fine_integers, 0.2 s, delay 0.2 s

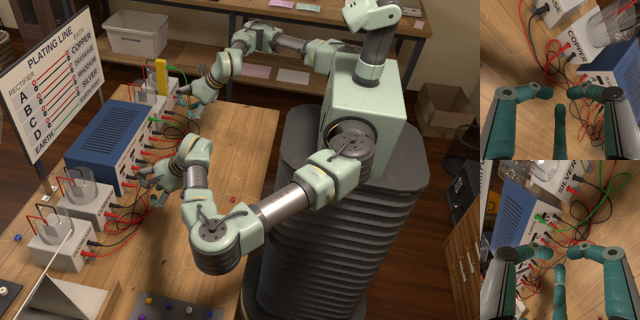R 540 -117 1032, 58 -1 -82, -82 1 -58, 23, tips 0 -20 133, 17 10 133, -17 10 133. L 541 223 988, 57 -4 -82, 82 -6 57, 24, tips 0 20 133, 17 -10 133, -17 -10 133. Base. Camera 194 903 1829, 11 -71 -69, -98 -20 6
54012,-11699,103248,-18582,18865,-5984,2343,0,-1982,13288,1713,983,13286,-1702,968,13288,54110,22260,98776,19362,17899,5675,2372,0,1980,13279,1734,-1002,13309,-1723,-966,13254,0,0,0

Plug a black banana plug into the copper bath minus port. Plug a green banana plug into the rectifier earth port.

done
